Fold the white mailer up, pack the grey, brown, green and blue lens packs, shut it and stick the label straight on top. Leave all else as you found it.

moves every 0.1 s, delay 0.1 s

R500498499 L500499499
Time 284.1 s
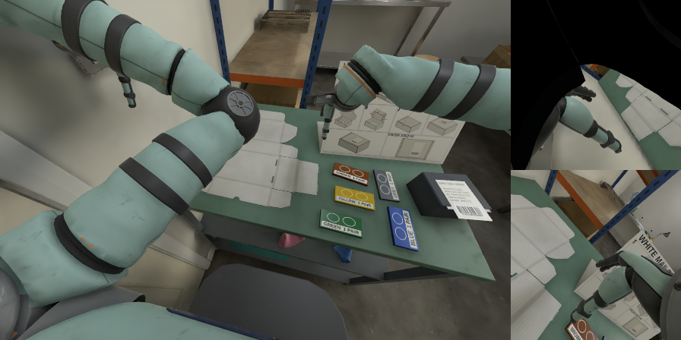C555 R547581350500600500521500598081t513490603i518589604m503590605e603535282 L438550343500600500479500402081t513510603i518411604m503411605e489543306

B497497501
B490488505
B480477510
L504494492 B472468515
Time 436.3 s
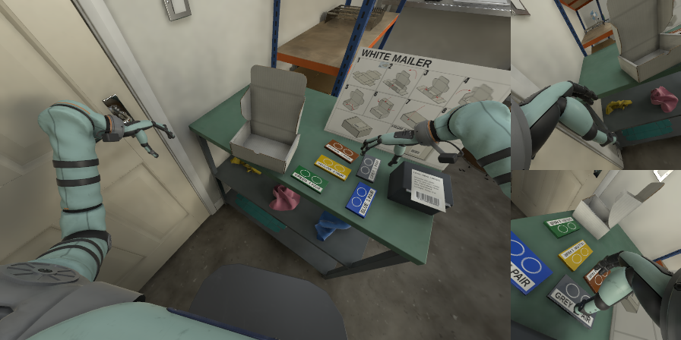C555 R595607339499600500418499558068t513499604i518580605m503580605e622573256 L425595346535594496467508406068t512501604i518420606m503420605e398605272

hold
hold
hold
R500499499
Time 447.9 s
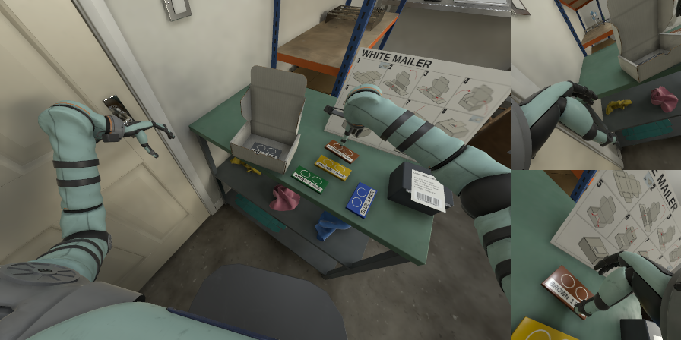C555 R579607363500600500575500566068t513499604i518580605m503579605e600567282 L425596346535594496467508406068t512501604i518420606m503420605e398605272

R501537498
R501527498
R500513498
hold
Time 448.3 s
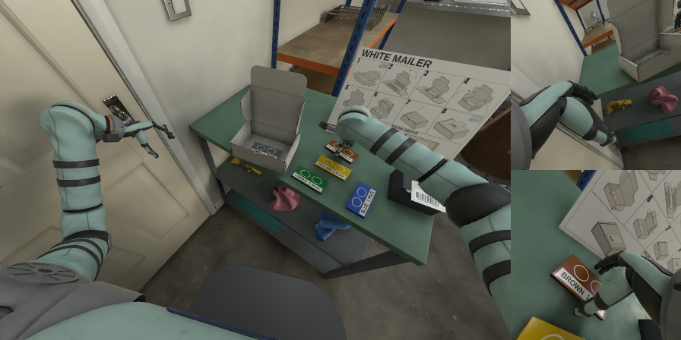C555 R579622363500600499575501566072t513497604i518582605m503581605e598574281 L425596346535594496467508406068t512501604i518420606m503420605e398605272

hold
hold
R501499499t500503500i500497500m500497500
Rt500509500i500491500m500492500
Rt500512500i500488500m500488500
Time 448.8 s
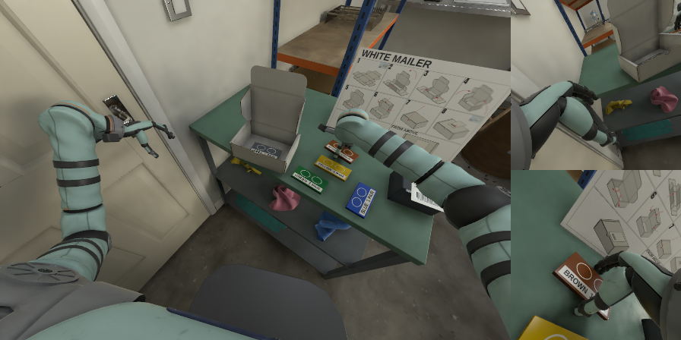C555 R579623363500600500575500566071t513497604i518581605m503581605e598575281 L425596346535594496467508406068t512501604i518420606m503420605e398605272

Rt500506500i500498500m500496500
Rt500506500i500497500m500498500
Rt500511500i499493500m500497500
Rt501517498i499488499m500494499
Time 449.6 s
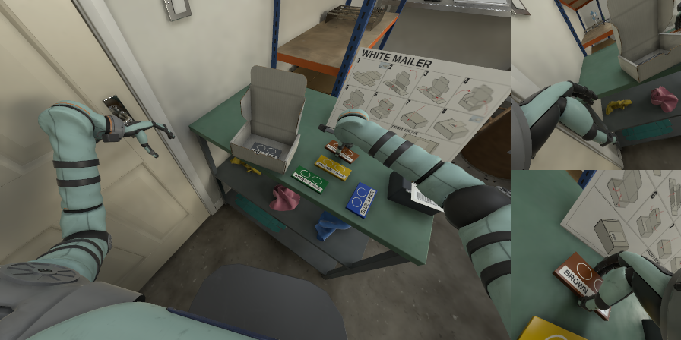C555 R579623363500600500575500566051t513508604i518571605m503572605e598575281 L425596346535594496467508406068t512501604i518420606m503420605e398605272

Rm500493499
hold
hold
R500495499
R500476499
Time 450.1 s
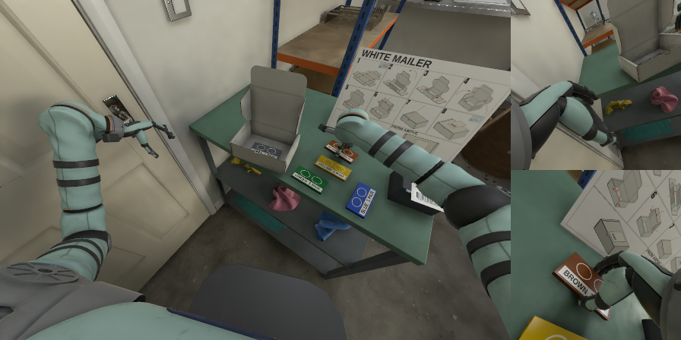C555 R579623362500600500575500566050t513508604i518571605m503572605e598575281 L425596346535594496467508406068t512501604i518420606m503421605e398605272

R500457498
R495450495
R488452491500498500500e503479505
R475465484500495500500e502484504
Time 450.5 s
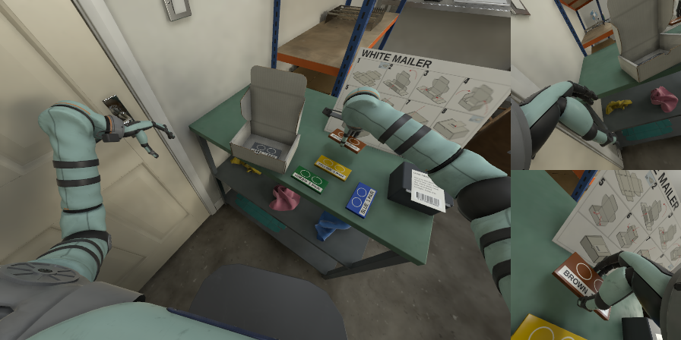C555 R577605361500600500575500567050t513508604i518571605m503572605e600569282 L425596346535594496467508406068t512501604i518420606m503420605e398605272

R464479478500494500500
R458490475499493500500
R456496473499492500500
R456498472499492500500
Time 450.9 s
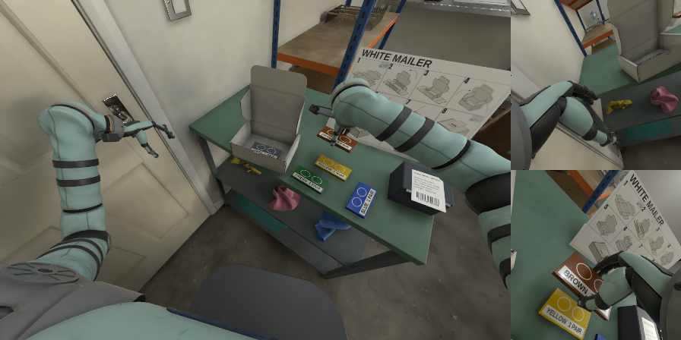C555 R561598352500600500568500574050t513508604i518571605m503572605e600564283 L425596346535594496467508406068t512501604i518420606m503420605e398605272

R455499473499492500500
R455499474499492501500
R454498477499492501500
R452499487500493500500
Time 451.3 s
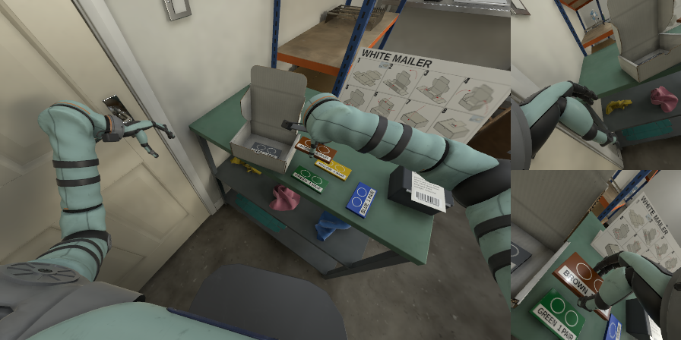C555 R542598341500600500558500581050t513508604i518571605m503572605e595563286 L425596346535594496467508406068t512501604i518420606m503420605e398605272

R451499498500493500500e464503515
R453499511499493501500e458507513
R457499522500494501500e456507511
R463500530501495501500
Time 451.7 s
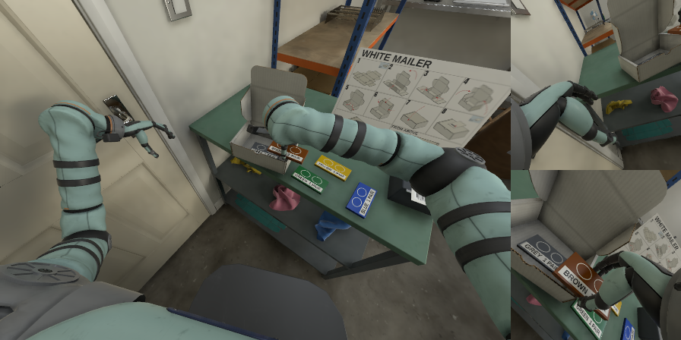C555 R520598343500600499549501587050t513508604i518571605m503572605e580563293 L425596346535594496467508406068t512501604i518420606m503420605e398605272

R469503536501496501500
R476510537501497500500
R483521533
R492534522502498501500
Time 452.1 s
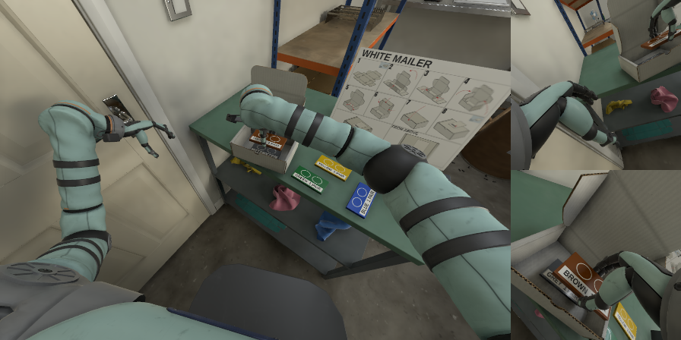C555 R507602358501600498545501589050t513508604i518571605m503572605e561564296 L425596346535594496467508406068t512501604i518420606m503420605e398605272

R500542510
R503535503
R503523500
R502510499
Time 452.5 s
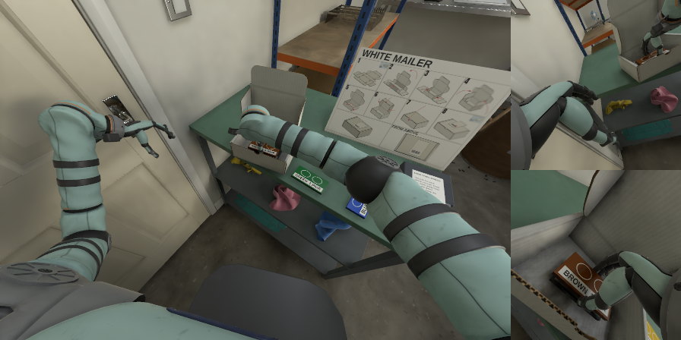C555 R506618363500600499544501590050t513508604i518571605m503572605e554569294 L425596346535594496467508406068t512501604i518420606m503420605e398605272

R501502499
hold
hold
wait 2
R502498498
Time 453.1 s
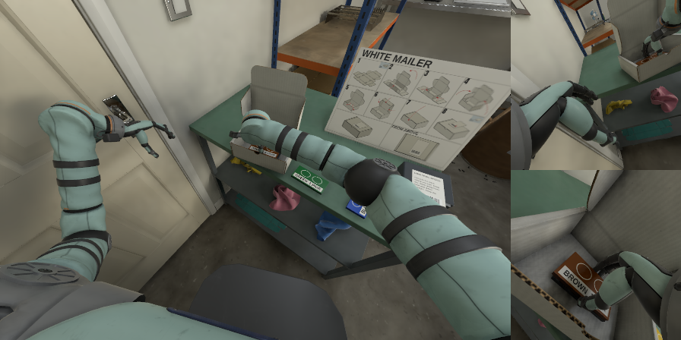C555 R506620364500600500544500590050t513508604i518571605m503572605e554571293 L425596346535594496467508406068t512501604i518420606m503420605e398605272

hold
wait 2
Rt501509500i500494500m500497500
Rt500499500i500499500m500499500
Ri500501500m500501500
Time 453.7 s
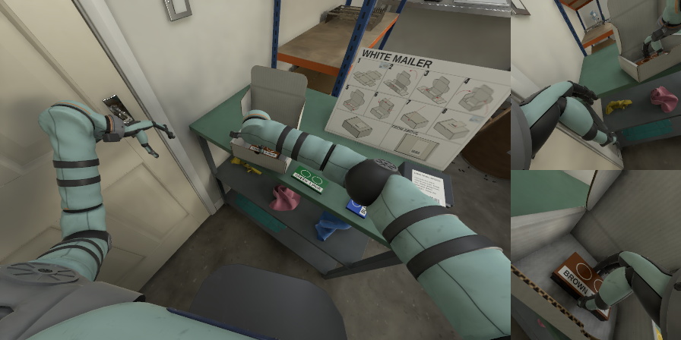C555 R506620363500600500544500590051t513508605i518571605m503572605e554571293 L425596346535594496467508406068t512501604i518420606m503420605e398605272

Rt500499500i500502500m500502500
Rt500499500i500503500m500503500
Rt500498500i500503500m500503500
Rt500493500i500507500m500507500
Ri500505500m500505500
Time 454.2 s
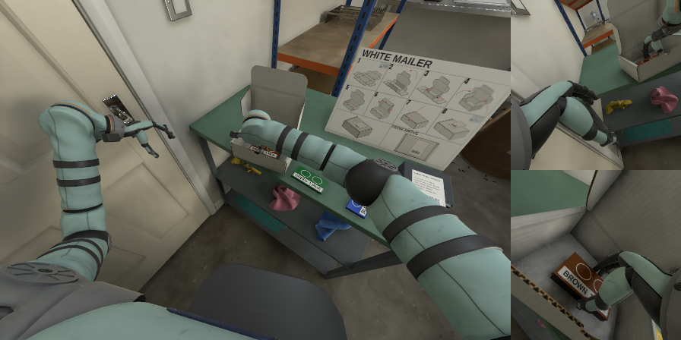C555 R506620363500600500544500590057t513505604i518574605m503575605e554571293 L425596346535594496467508406068t512501604i518420606m503420605e398605272

hold
hold
hold
hold
R500485497
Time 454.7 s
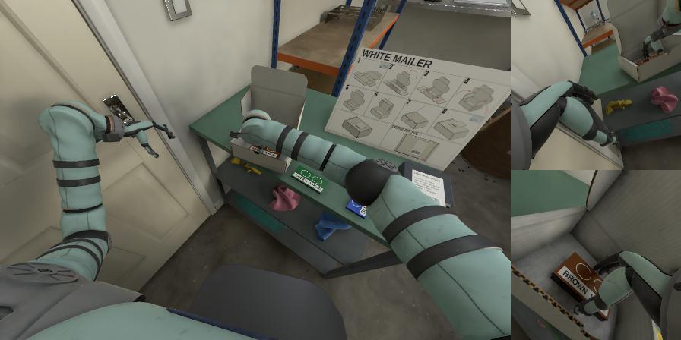C555 R506620363500600500544500590068t513499604i518579605m503579605e554571293 L425596346535594496467508406068t512501604i518420606m503420605e398605272

R499464495e504484505
R502452490e509480506
R506452482500501500500e516484504
R514463471e524492502
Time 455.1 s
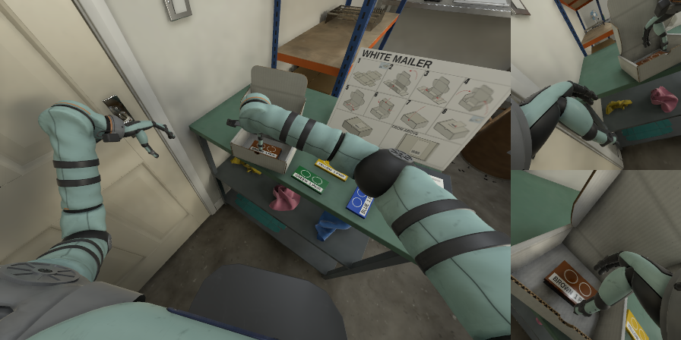C555 R507605360500600500544500590068t513498604i518579605m503579605e557566295 L425596346535594496467508406068t512501604i518420606m503420605e399605272

R522478462499502500500e534500498
R530491459499504500500
R537501462499506499500
R542508468498508499500
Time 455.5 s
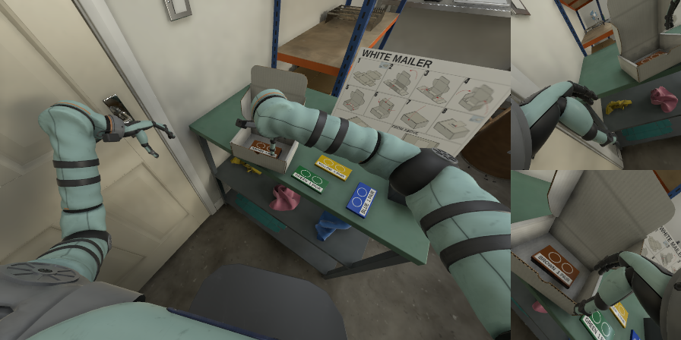C555 R517597345499600501548499588068t513498604i518579605m503579605e572565294 L425596346535594496467508406068t512501604i518420606m503420605e398605272

R544514473498509499500
R545518476499510500500
R546519478499511500500e536507481
R536514483498508499500e526506484
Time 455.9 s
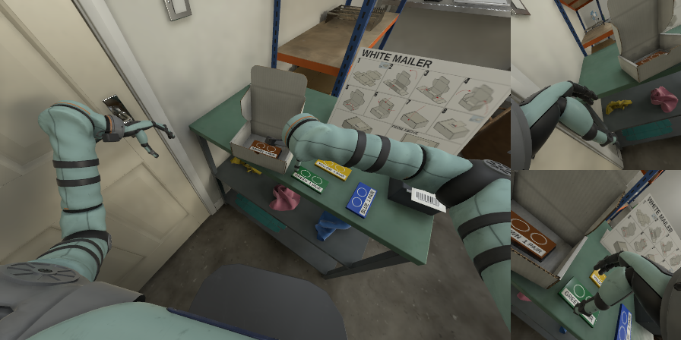C555 R536604334499600501559499581068t513498604i518579605m503579605e590566288 L425596346535594496467508406068t512501604i518420606m503420605e398605272

R517506491498504499500e511503493
hold
hold
hold
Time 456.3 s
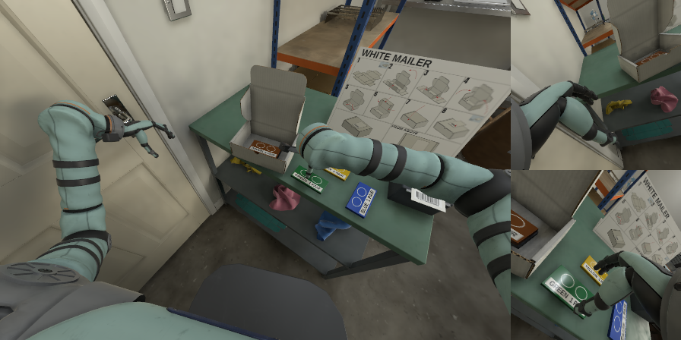C555 R543606331500600500564500577068t513498604i518579605m503579605e597567284 L425596346535594496467508406068t512501604i518420606m503420605e398605272

hold
R502518499t500499500i500502500m500502500
R503537499
R502537498t500499500
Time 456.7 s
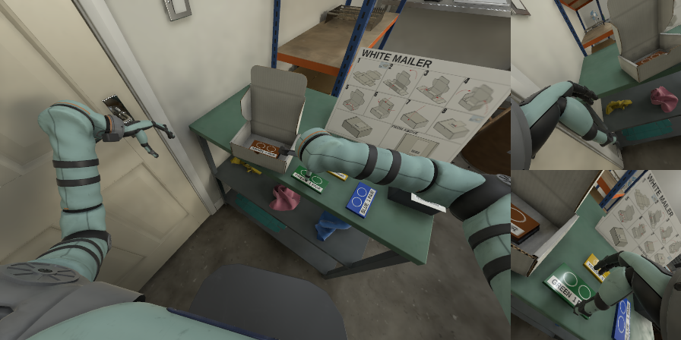C555 R543612331500600499564501577070t513498604i518580605m503580605e597570284 L425596346535594496467508406068t512501604i518420606m503420605e398605272

R501527498
R500514499
hold
R501499498
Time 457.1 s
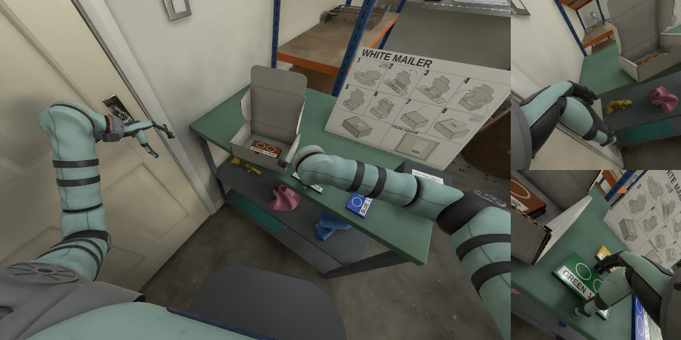C555 R543623331500600499564500577071t513497604i518581605m503581605e596579280 L425595346535594496467508406068t512501604i518420606m503420605e398605272

hold
Rt500503500i499497500m500497500
Rt500509500i499491500m500492500
Rt500512500i500488500m500488500
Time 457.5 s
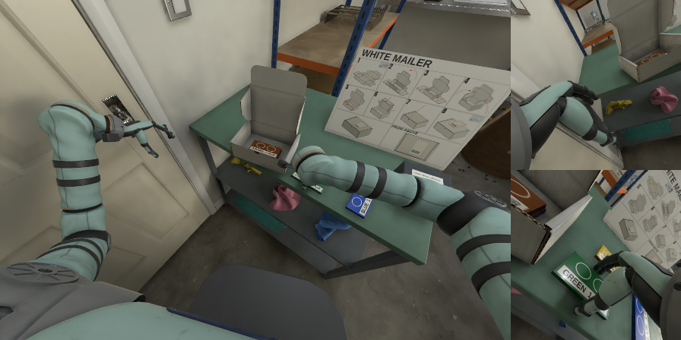C555 R544623331500600499564500577068t513499604i518580605m503580605e596579280 L425596346535594496467508406068t512501604i518420606m503420605e398605272

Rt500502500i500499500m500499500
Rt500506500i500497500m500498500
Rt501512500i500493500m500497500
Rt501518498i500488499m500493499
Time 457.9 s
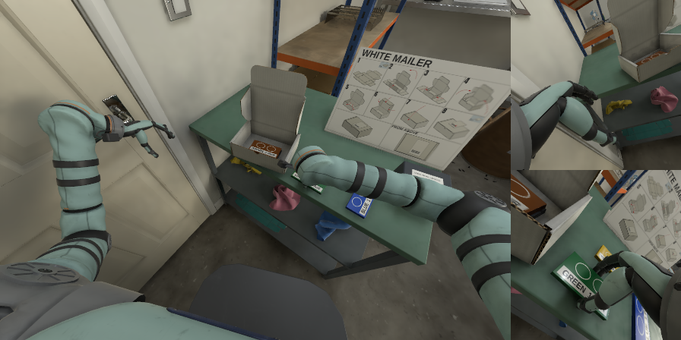C555 R544623331500600499564500577054t513506605i518573605m503574605e596579280 L425596346535594496467508406068t512501604i518420606m503420605e398605272

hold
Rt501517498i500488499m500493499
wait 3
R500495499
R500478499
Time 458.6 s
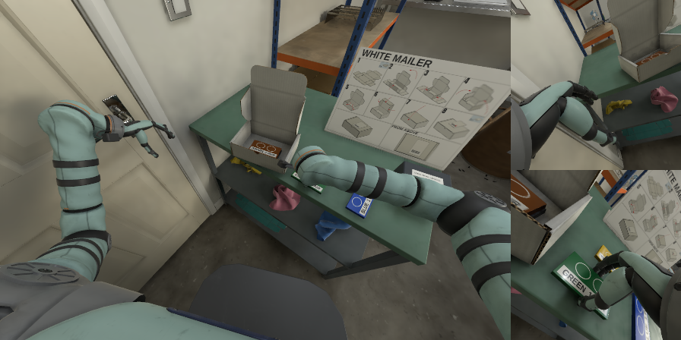C555 R544623331500600499564500577050t513508605i518571605m503572605e596579280 L425596346535594496467508406068t512501604i518420606m503420605e398605272

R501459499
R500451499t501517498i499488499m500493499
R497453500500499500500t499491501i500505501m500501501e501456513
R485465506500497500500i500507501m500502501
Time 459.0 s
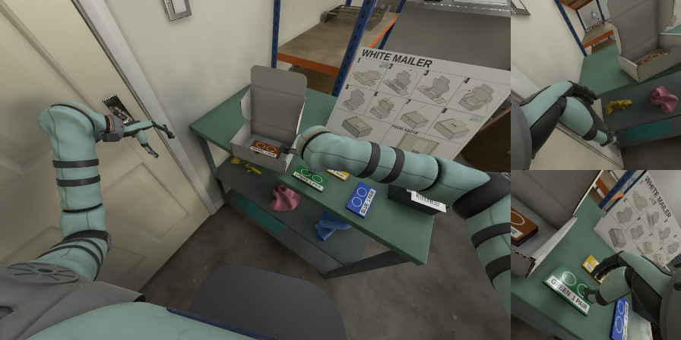C555 R543606331500600500563500577026t514524603i518560604m503565604e597569284 L425596346535594496467508406068t512501604i518420606m503420605e398605272

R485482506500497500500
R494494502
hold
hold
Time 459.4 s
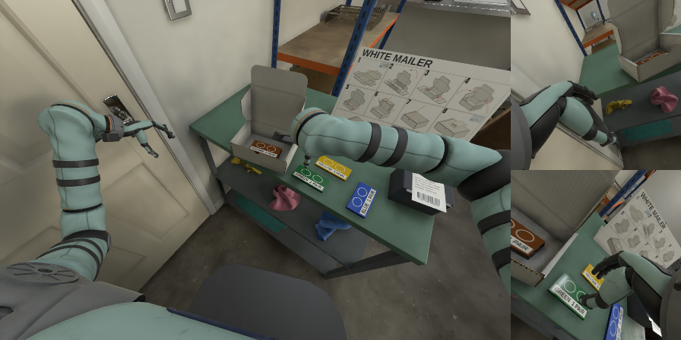C555 R539599333500600500561500579043t513512605i518567605m503568605e595559288 L425596346535594496467508406068t512501604i518420606m503420605e398605272

R504508497t500497500i500503500m500503500
R507519497t500491500i500509500m500508500
R508522497t500486500i500514500m500513500
R508522497m500511500
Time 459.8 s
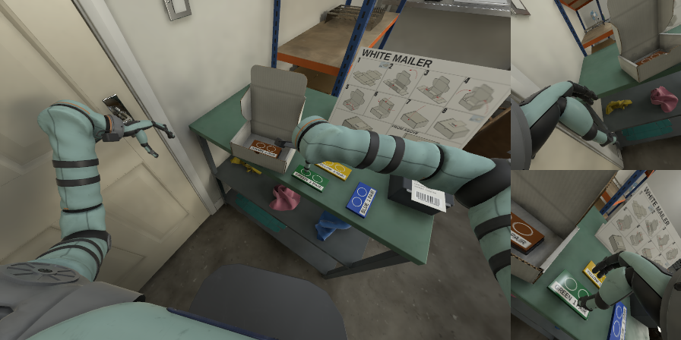C555 R541605333500600500561500579053t512507605i518573606m503573605e595563286 L425595346535594496467508406068t512501604i518420606m503421605e398605272

R508522497
R508521497
R506519498e502519492
R503518498
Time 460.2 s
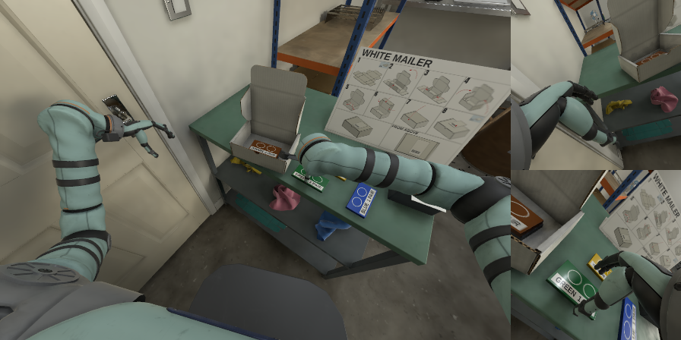C555 R544615332500600500561500579072t512497605i518581606m503581605e598571283 L425595346535594496467508406068t512501604i518420606m503420605e398605272

R501517498
R500515499
R500508499
hold
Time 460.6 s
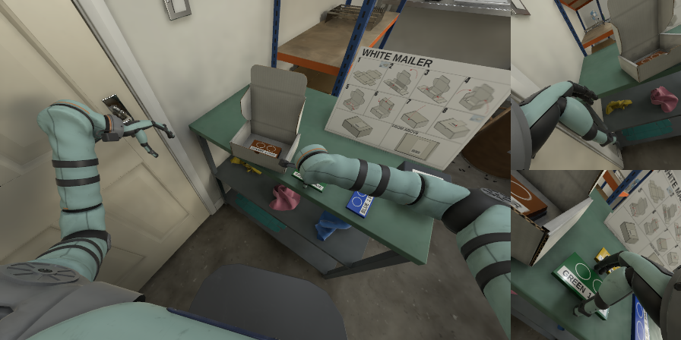C555 R544623332500600500561500579072t512497605i518581606m503581605e597577280 L425595346535594496467508406068t512501604i518420606m503420605e398605272

hold
Rt500502500i500498500m500497500
Rt500508500i500492500m500492500
R501499499t500511500i500489500m500488500
Rt500511500i500489500m500489500
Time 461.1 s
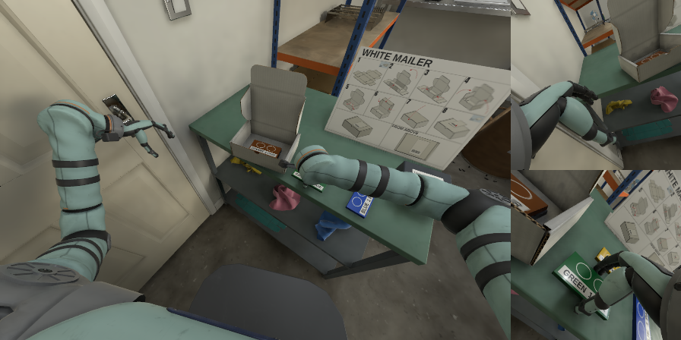C555 R544623332500600500561500579062t513501605i518577606m503576605e597577280 L425595346535594496467508406068t512501604i518420606m503420605e398605272

Rt500502500i500499500m500499500
Rt500507500i500497500m500499500
Rt501514499i500493499m500497499
Rt501516499i500491500m500495499
Rt501517498i500489499m500492499
Ri499488499m500492499
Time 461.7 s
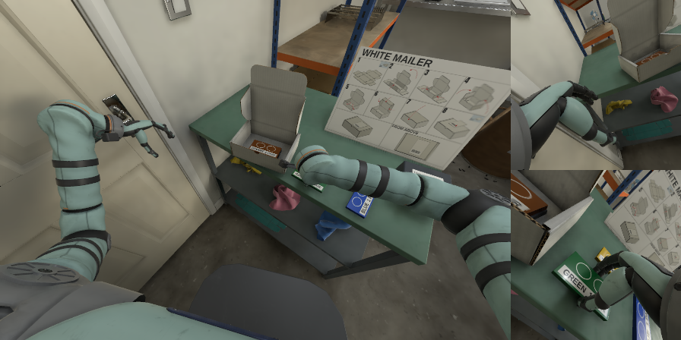C555 R544623332500600500561500579051t513508605i518571605m503572605e597577280 L425595346535594496467508406068t512501604i518420606m503420605e398605272

hold
hold
hold
hold
R500495498
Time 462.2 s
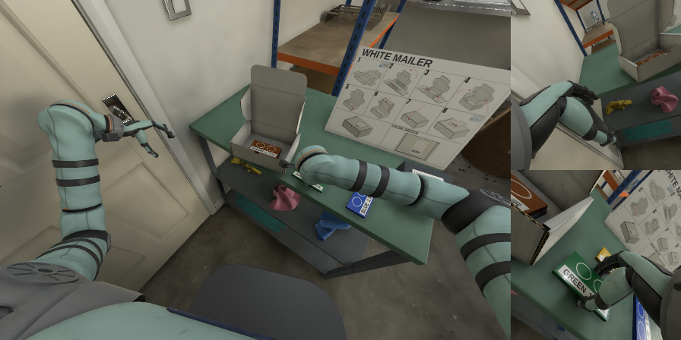C555 R544623332500600500561500579050t513507605i517570605m503571605e597577280 L425595346535594496467508406068t512501604i518420606m503420605e398605272

R500477499
R501459499
R501452499
R498453500
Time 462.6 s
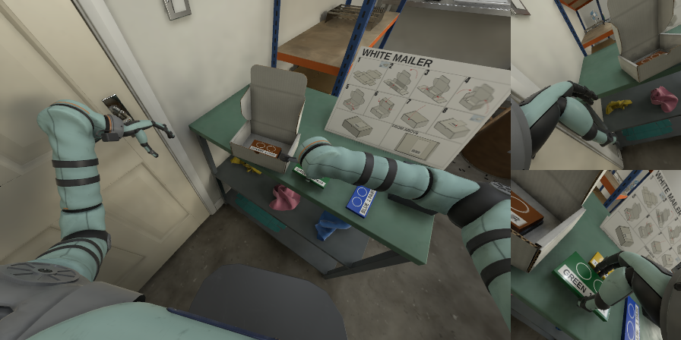C555 R544613332500600500561500579050t513507605i517570605m503570605e598572282 L425595346535594496467508406068t512501604i518420606m503420605e398605272

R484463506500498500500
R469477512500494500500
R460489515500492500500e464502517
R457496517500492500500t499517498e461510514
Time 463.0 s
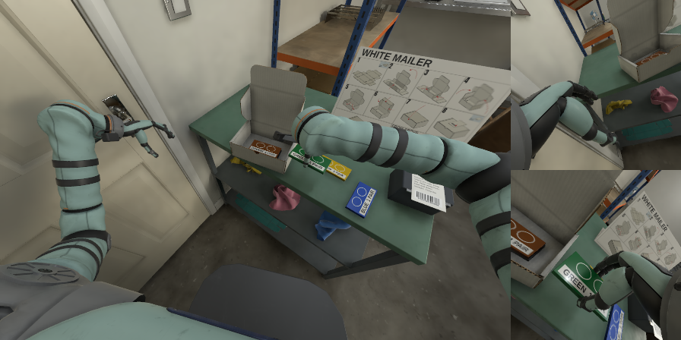C555 R537598335500600500557500582050t513507605i517570605m503570605e593560288 L425595346535594496467508406068t512501604i518420606m503420605e398605272

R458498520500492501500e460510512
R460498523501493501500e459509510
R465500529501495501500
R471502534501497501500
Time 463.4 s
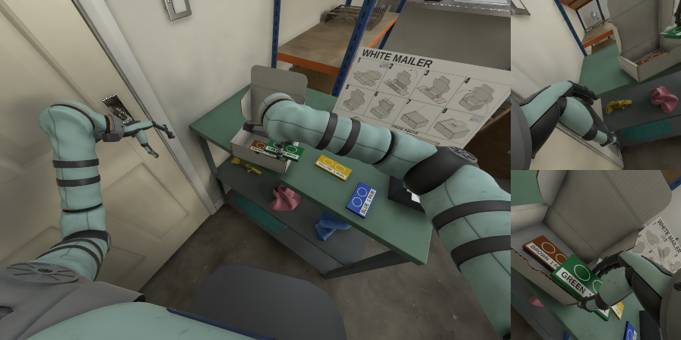C555 R518597344500600499548501588050t512508604i517570605m503571605e575563294 L425595346535594496467508406068t512501604i518420606m503420605e398605272

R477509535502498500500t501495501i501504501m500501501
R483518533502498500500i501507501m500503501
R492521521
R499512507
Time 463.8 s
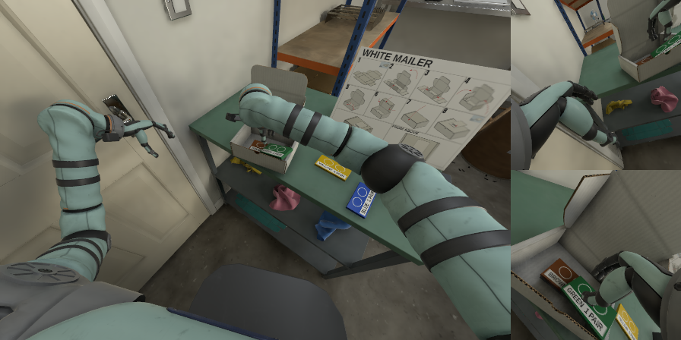C555 R507602360501600498545501589037t512516604i518565606m503566605e557564295 L425595346535594496467508406068t512501604i518420606m503420605e398605272

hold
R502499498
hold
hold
